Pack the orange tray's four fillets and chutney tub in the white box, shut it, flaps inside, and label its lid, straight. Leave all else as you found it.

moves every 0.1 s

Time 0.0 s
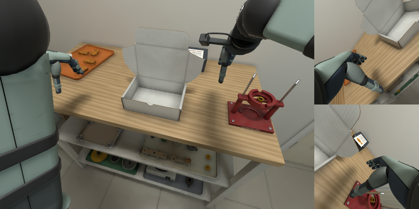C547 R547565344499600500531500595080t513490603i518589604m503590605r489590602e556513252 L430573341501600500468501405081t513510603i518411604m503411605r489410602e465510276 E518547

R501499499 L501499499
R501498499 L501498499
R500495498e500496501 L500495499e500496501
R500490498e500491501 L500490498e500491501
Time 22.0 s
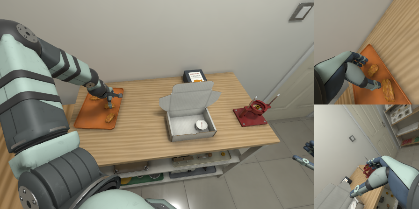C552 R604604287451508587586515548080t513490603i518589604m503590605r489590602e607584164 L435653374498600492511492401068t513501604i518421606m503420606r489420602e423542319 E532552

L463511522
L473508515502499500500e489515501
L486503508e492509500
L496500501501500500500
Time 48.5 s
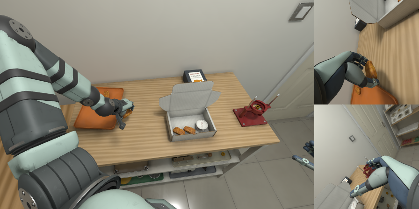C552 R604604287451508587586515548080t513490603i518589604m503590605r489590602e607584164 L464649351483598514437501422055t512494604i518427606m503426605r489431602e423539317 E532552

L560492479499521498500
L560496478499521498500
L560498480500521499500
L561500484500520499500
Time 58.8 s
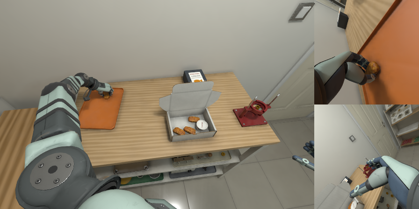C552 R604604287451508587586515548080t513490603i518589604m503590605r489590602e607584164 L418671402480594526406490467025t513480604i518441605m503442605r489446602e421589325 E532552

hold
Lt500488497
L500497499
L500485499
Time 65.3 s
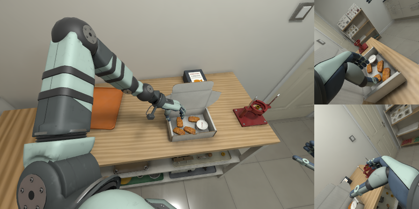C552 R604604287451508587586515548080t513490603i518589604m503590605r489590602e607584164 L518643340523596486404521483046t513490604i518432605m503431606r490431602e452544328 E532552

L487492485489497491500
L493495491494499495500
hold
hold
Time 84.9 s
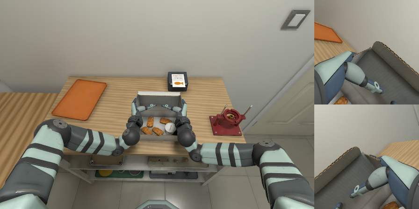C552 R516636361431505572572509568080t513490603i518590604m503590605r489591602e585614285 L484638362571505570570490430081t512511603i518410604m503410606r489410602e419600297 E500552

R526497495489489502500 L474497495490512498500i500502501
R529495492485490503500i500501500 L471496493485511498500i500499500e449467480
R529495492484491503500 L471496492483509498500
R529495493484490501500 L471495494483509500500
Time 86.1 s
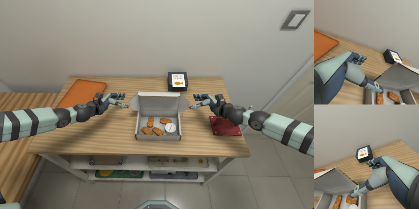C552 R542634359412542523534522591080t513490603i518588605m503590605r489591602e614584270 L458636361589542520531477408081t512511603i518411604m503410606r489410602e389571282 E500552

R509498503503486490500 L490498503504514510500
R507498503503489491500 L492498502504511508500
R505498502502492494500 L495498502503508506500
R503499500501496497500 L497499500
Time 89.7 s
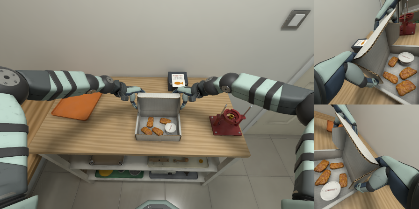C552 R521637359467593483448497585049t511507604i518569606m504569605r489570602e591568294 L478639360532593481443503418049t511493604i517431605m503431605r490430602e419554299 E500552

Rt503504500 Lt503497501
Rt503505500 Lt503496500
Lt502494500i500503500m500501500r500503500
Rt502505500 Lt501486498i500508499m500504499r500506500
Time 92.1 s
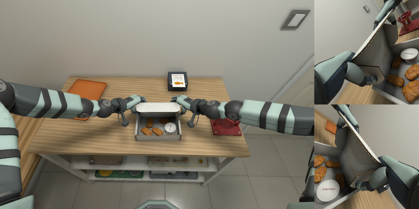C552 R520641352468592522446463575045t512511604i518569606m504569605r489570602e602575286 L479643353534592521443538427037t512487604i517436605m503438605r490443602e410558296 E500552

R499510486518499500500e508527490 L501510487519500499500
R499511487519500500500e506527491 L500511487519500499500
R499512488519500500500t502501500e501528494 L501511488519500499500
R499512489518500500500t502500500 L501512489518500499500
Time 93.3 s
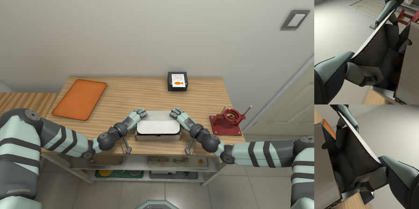C552 R520649345468569565446430547047t512509604i518569606m504569605r489570602e602597281 L479651346534569564444569454037t512487604i517436606m503438605r490443602e408586297 E500552

L476492491494496499500
L475484483490494498500t500499500i500501500
L483476477486494496500
L489471474484493495500m500499500r500499500e477464482
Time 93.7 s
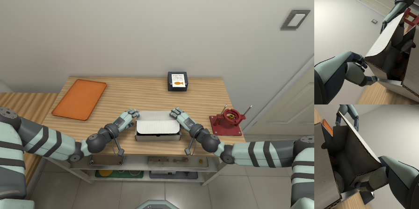C552 R520649345468569565446430547047t513509604i518569606m504569605r489570602e602597281 L470645339532576556450564441036t512486604i517437606m503438605r490443602e400576292 E500552

L494471474484493495500t500499500r500496500e480463482
L507475476486494496500r500493500e491470490
L522480480488495497500e508477503
L538490487493497498500e527491521
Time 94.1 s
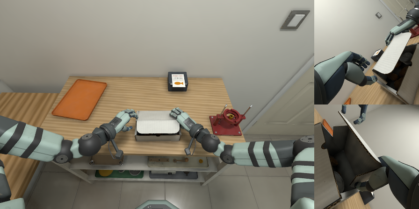C552 R520649345468569565446430547047t513509604i518569606m504569605r489570602e602597282 L473635330533584542460553425036t512485604i517437606m503437605r490437603e396564288 E500552

Rt502501501 L548499494497499499500e540503531
L550505497
L544505498
Rt501502500 L528510499
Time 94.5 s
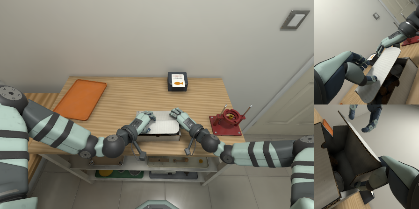C552 R520650345468569564446430547047t513509605i518569606m504569605r489570602e601597281 L492636328533585540462551423036t512485604i517437606m503437605r490436603e412567299 E500552

L512515501
L502516503
R500498500 L499513504t501499500
R507492501497498499500 L499508503
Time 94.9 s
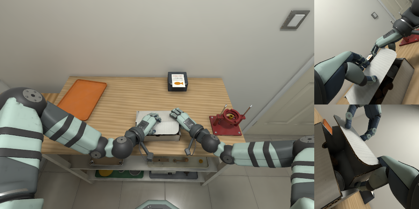C552 R520650345468569565446431547047t513509605i518569606m504569605r489570602e602597281 L496641330533585540462551423036t512485604i517437606m503436605r490436603e417572302 E500552

R514486501495496497500
R513483500494492495500t501502499 Li501500500
R508484499494488493500t499500500
R504486499494486491500t499499500 L499501499
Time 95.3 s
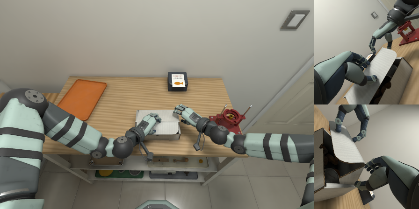C552 R525644345466576555436438546045t514511604i518569606m504569605r489570602e608586279 L496642330533585540462551423035t513485604i518437606m503436605r490436603e417572302 E500552

R501487499495485490500e504477499
R500489500495485490500e499480503
R497491504495485490500 Lm501501500
R492497511496486489500
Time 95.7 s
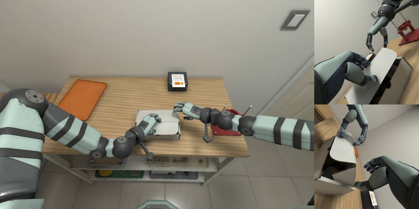C552 R525640345467585542419452534046t513510605i518569606m504569605r489570602e608576280 L496642330533585540462551423035t513485604i518437606m503436605r490436603e417572302 E500552

R486502518497486489500 Lt499499500i499501499
R482506524498486488500 Lm500501500
R479508527499486488500
R479510527499486488500
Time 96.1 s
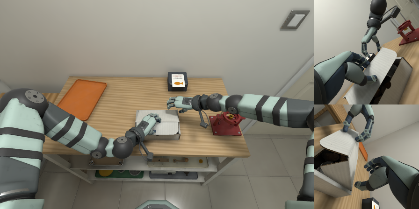C552 R518643354474591533407468517046t513510605i518569606m504569605r489570602e595571292 L496642330533585540462551423035t513485604i517437605m504437605r490436603e417572302 E500552

R479510527499486488500
R479510527499487488500
R478512525499487488500 Li500500501
R475519520499489490500
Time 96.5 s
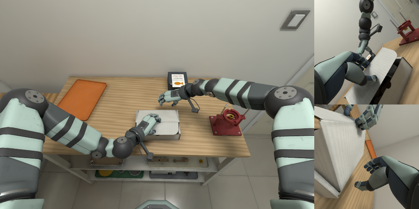C552 R510648366485595526401485498046t513510605i518569606m504569605r489570602e573571303 L496642330533585540462551423035t513484604i517437605m504437605r490436603e418572302 E500552

R473527514500492493500
R476530504500496496500 Lt499500500m499501500
R482526497
R491515492
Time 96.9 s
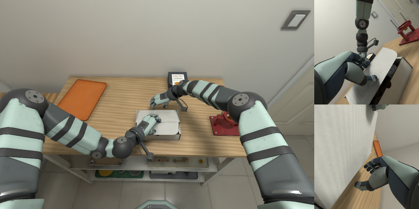C552 R500660369490596524401492490046t513510605i518569606m504569605r489570602e557581305 L496642330534585540462551423034t513484604i517437606m503437605r490436603e418572302 E500552

R497505490 L501501499
R501500492 L500505502
L500509505
L500511507t498500500m501500500
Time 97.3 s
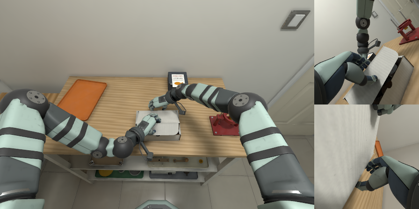C552 R499661367490596525401492491046t513510605i517569606m504569605r489570602e558581306 L496644331533585540462551423035t513485605i517437606m503438605r490436603e418573302 E500552

L500510508i501500500m501499500
Ri502500500 L500509509
L500507510t498498500
L500506510i500501499
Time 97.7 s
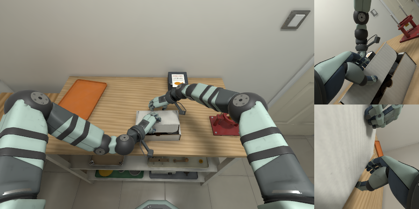C552 R499661367490596525401491491046t513510605i517569606m504569605r489570602e558581306 L496648335533585540462551423037t513486605i518436606m504437605r490436603e419574302 E500552

L500506509
Ri502501499 L500504506t497497500
Lt497496500i499501500
Lt499494499m500501499r500503500
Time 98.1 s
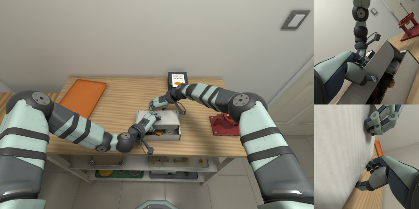C552 R499661367490596525401492491046t513510605i517569605m504569605r489570602e558581306 L496649337534585540462551423038t513487605i518436605m504437605r490436603e420575302 E500552

Ri502501500 Lt500488498i499505500m500503499r500505500
Lt500483496i500508499m500504499
L499503497501501500500t500485497
Ri502501501 L498507493t500489498i500506499r500502500
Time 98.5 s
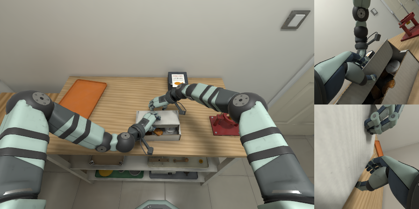C552 R499661367490596525401492491046t513510605i518569605m504569605r489570602e558581305 L496649337534585540461552424031t513481604i518438605m504438605r490441602e420575302 E500552

L498509490500501500500t500496500i500504500m500502500
L498509490499501501500t499498500i500503500
Ri500499500 L499507491497500502500t499499500i500502500m500502500
L500506493494499504500t498499500m500502500
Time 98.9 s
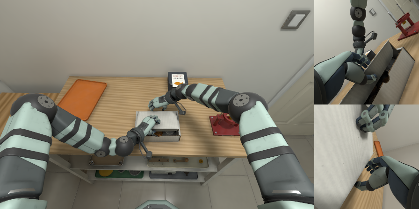C552 R499661366489596525401491491047t513510605i519570605m504569605r489570602e559581305 L495653334533586539461550423035t514484605i518437605m504436605r490441603e420578302 E500552

L500505495490499507500i500502500
L500504495486499509500t498497500i500501500r500501499
L499503496485498510500t498496499e500477499
Ri499499500 L498504497484497511500t499496499e507484501
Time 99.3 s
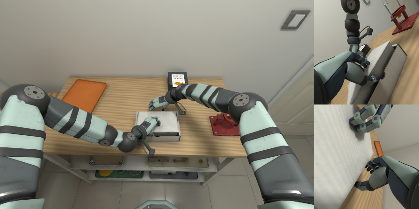C552 R499661366489596525401492491046t513510605i519570605m504569605r489570602e559581305 L495654333524594525458533415040t514488605i518437605m503434606r489440602e420569302 E500552

L497507499483498511500t499495499
L497508500483498512500t499491499i499503500m500506499
L498509500484499512500t499487498i499505499m500507499r500501500
L499509500485499510500
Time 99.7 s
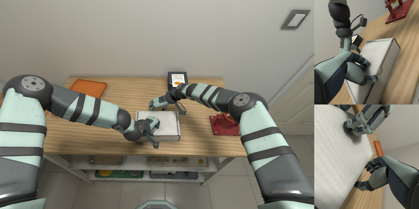C552 R499661367490596525401492491046t513510605i518569605m504569605r489570602e559581306 L494656332509600503457507410031t513482604i517440605m504437605r490442602e427563304 E500552

L500507500488499508500t500495499i500501500m500502500r500496500
R500498499 L500506499491500506500t500499500m500499500
R502491501500504500500 L499500498495500504500t499506501i501496500m500497501r500496500
R505482503500508500500 L498495497t499507501i501493501m499495502r500498500
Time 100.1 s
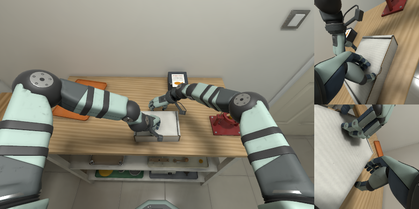C552 R500660367490596525401492493046t513510605i518569605m504569605r489570602e559580306 L494657332501600490458491410026t513479604i517441605m504439604r490438602e433561304 E500552

R506479503501509500500 L499492497m499496502
L500493498i500498500r500499500
Lm501500500
Li500501500m500501499
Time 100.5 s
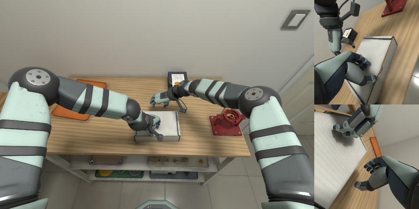C552 R501654368492596526400491501046t513510605i518569605m504569605r489570602e563575305 L494655332500599490458491410035t512484604i518436605m503436606r489437602e432559304 E500552

hold
R501497499500501500500 L500498499
R503488500500505500500 L500493499
R505480502500508500500 L500489499
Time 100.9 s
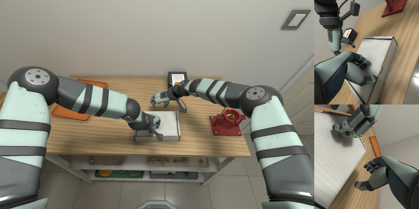C552 R502653368493596526400491504046t513510605i518569605m504569605r489570602e564573305 L494654331500599490458491410035t512484604i518437605m503437605r489437602e433558303 E500552

R506479502500509500500 L499488499
R505484501500507500500 L499490499
R502491500 L500494499
R500497500500501500500
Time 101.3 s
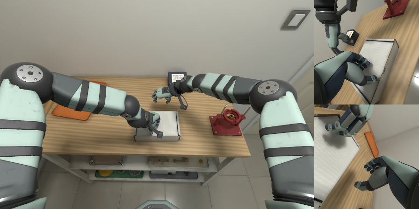C552 R504646369495596527401491513046t513510605i518569605m504569605r489570602e567568304 L494650332500599490458491410035t512484604i518437605m503437605r489437602e432555303 E500552

hold
hold
R503499502500505503500t499502500i500498500m500497500r500497500 L497498500500505500500
R508499506500511505500t499506500i500494500m500494500r500494500 L493497501500511499500
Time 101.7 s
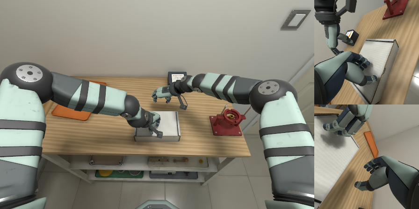C552 R504646370494596527402490516045t513510605i518568605m504568605r489569602e567569304 L494650332500599490456491411035t512484604i518437605m503437605r489437602e431555303 E500552

R512500511499517508500t500509500i500491500m500491500r500491500 L489496503501515499500
R513500514499521510500t500504500i500495500m500495500r500495500 L486496503502519499500
R515500516500523511500t500504500i500495500m500495500r500495500 L485495504502521498500
R515499516502523511500t500503499m500499499 L485495504502522498500
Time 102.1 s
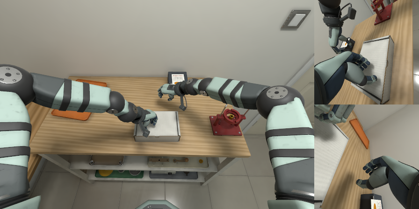C552 R509646376489595528413478543031t513517605i517561605m504560605r489561602e574573302 L488648334499600492434493425035t512484604i518437605m503437605r489437602e421554300 E500552

R516500515503523511500t501516496i500491498m500495499 L485495504502522498500
R516499516504523511500t500502500i500499500m500499500e512519495 L485495504502522499500
R516499516505523511500t500507499i500495499m500497500 L484496504502523499500
R516500516506523510500t499494502i500503501m500501501 L485495505502523499500e489504496
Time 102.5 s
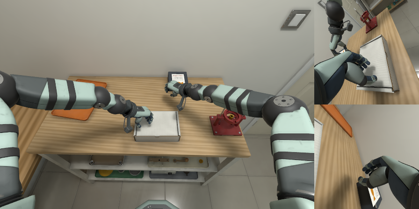C552 R516646384485592537437462568019t513525604i517555605m504557605r489559602e579579300 L482647336498600495413496450035t512484604i518437605m503437605r489437602e414554297 E500552

R515500516507523509500 L483495505502522498500e492503497
R515500516507524509500t500495501m500501500 L482495506502522498500e496503499
R515500516508524509500 L479494510502522499500
R514500515509523507500 L476493514501521499500
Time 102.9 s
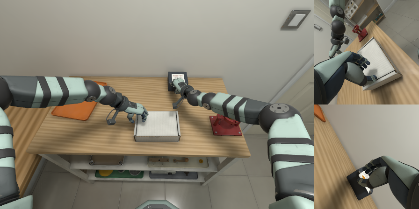C552 R523646392488585551469448580024t512521605i517558605m504558605r489559602e580586299 L474645340500600499402499481035t512484604i518437605m503437605r489437602e411555296 E500552

R513500515510522506500 L473492521501516499500
R512499515510520505500 L472493526501509500500
R510499511508516504500 L477495523500504500500
R508499507506512502500 L484495517500501500500
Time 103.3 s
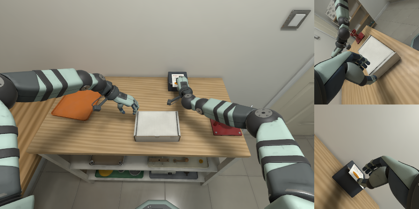C552 R529646398498578563496437577025t513520605i517558605m504558605r489559602e574593300 L463642349500600500400500497035t512484604i518437605m503437605r489437602e413556297 E500552

R505499503504507501500 L492497508
hold
L500499498
hold
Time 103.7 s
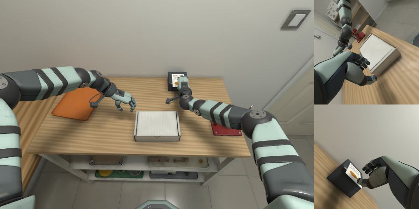C552 R530646399502575566502434575025t513520605i517558605m504558605r489559602e572594300 L461642352500600500400500497035t512484604i518437605m503437605r489437602e413556297 E500552

R500501499
R500508501
R501515503
R501518505500499500500
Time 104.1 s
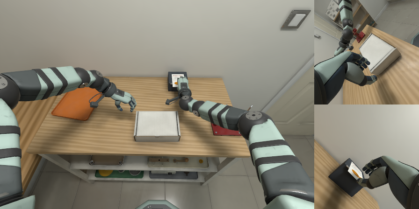C552 R530650401502575566502434575025t513520605i517558605m504558605r489559602e569596300 L461642352500600500400500497035t512484604i518437605m503437605r489437602e413556297 E500552

R501516507
R501509509
R501503510
R500500509
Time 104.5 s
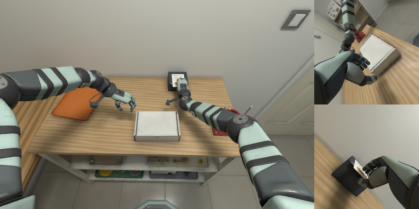C552 R531655405501575566501434575025t513520605i517558605m504558605r489559602e562601300 L461642352500600500400500497035t512484604i518437605m503437605r489437602e413556297 E500552

R500499508
hold
R501498500
L501499499
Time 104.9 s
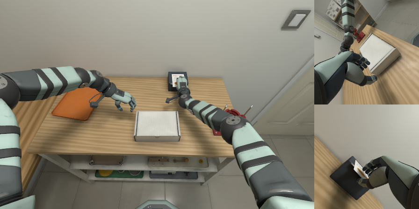C552 R531655408501576566501434576025t513520605i517558605m504558605r489559602e559602300 L461642352500600500400500497035t512484604i518437605m503437605r489437602e413556297 E500552

hold
hold
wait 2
R501498497
hold
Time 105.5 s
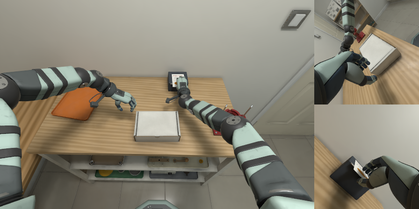C552 R531655407501576566501434576025t513520605i517558605m504558605r489559602e559602300 L461642352500600500400500497035t512484604i518437605m503437605r489437602e414556297 E500552

hold
hold
Rt500503500i500498500m500499500r500498500
Rt500506500i500494500m500495500r500494500
Rt500506500
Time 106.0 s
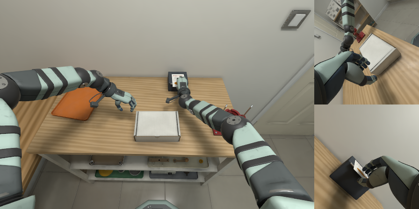C552 R531655407501576566501434576020t513523605i517555606m504556605r489557602e559602300 L461642352500600500400500497035t512484604i518437605m503437605r489437602e414556297 E500552

Rt500506500i500494500m500495500r500494500
Rt500505500i500494500m500495500r500494500
Rt500505500i500494500m500495500r500494500
Rt500505500i500494500m500495500r500494500
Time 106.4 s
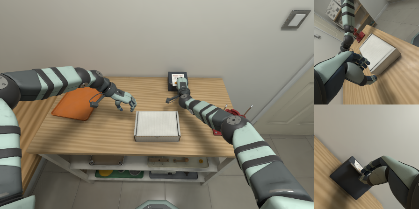C552 R531655407501576566501434576007t513529605i518549606m504550605r489549603e559602300 L461642352500600500400500497035t512484604i518437605m503437605r489437602e414556297 E500552

Rt500506499i500499499m500495500r500494500
Rt500503499i500497499m500499500r500495500
Rt500506498i500494498m500499499r500498499
Rt501508497i500492498m500498498r501497499
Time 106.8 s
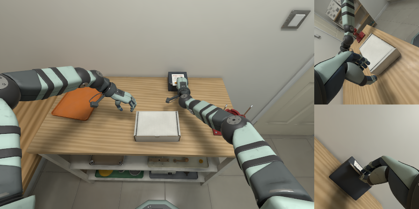C552 R531654408501575566501434575004t512531605i518547606m504548606r489545603e559602301 L461642352500600500400500497035t512484604i518437605m503437605r489437602e414556297 E500552

Ri499493498
Rm500498499r501497499
Rt500507498i499492497m500498499r500496498
Rt501508498
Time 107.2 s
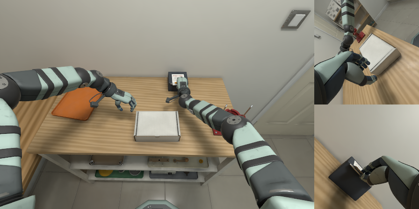C552 R531654408501575566501434575000t513533604i517546606m503547604r490545603e559601301 L461642352500600500400500497035t512484604i518437605m503437605r489437602e414556297 E500552

Rt501509497
R501500497t501508497 L502500500
R501498497t501507498 L504500501
R501494497t501506498 L506500501
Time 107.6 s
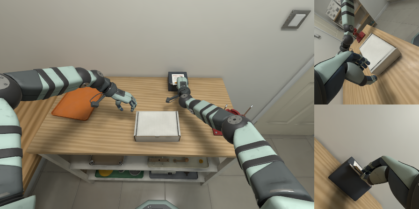C552 R531653408501575566501434575000t513534604i518546606m503546604r489544603e560601300 L462642352500600500400500497035t512484604i518437605m503437605r489437602e414557297 E500552

R501488497e506497501 L506499501
R501481497m500499500 L506499501
R501473498t500505498 L507499502
R501458500i500495498 L508500502
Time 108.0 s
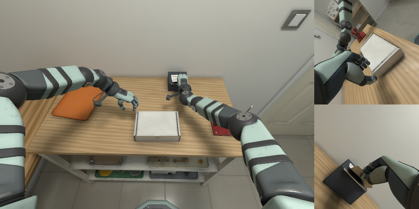C552 R531646407501575566501434575000t513535604i517544605m503546604r489541601e565597301 L464642354500600500400500497035t512484604i518437605m503437605r489437602e416557298 E500552

R499449499r500500501 L508500503
R492449486499500500500 L508500504
R484456469e525476497 L509500504
R477468455498500500500e523487494 L509500503
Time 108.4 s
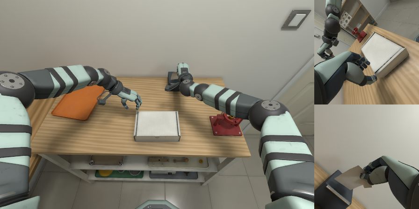C552 R527626402501576565501435576000t513535603i518543605m503546604r489542602e575584301 L468642356500600500400500497035t512484604i518437605m503437605r489437602e419559300 E500552

R472480446498500500500i499496499m500498499r500499499 L508500502
R469490443498499500500 L507500502
R469496442498499500500 L506500503
R469503442498500500500 L506500503
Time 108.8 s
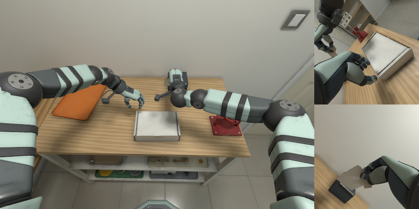C552 R515621379500577563500437577000t512535603i517544605m503546604r489541601e581582299 L471643358500600500400500497035t512484604i518437605m503437605r489437602e422560302 E500552

R469508443498500500500 L506500502
R470513445498500500500 L505500501
R472515448498500500500 L504499501
R477514458 L504499501
